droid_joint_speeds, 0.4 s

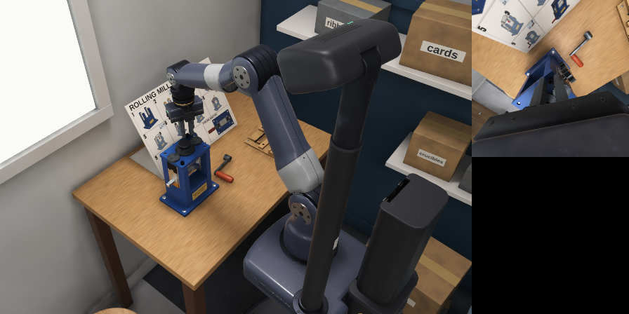R joints 2 42 69 0 69 -163, 585 -16 229, -1 0 -100, -33 -95 0, 18. Torso joints 540. Base. Camera -315 681 1171, 51 -52 -68, -72 -69 0

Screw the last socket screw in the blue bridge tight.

[0.00, 0.00, 0.00, 0.00, 0.00, -0.02, 1.00, 0.000, 0.000, 0.000, 0.000]
